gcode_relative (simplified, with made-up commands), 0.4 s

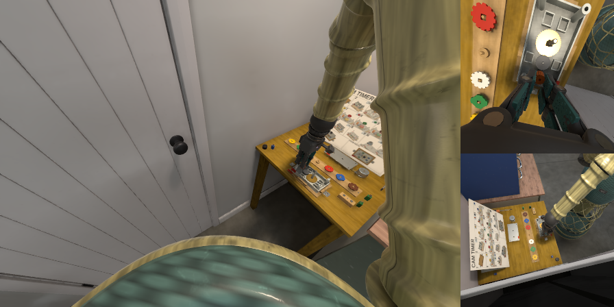R 665 -240 862, -1 0 -100, -66 75 0, 16. Camera 130 14 1413, 69 12 -72, 17 -98 0

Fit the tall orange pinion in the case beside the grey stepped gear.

G91 G1 X0.3 Y-0.3 Z-14.0 A0.0 B0.0 C0.0 S10.9
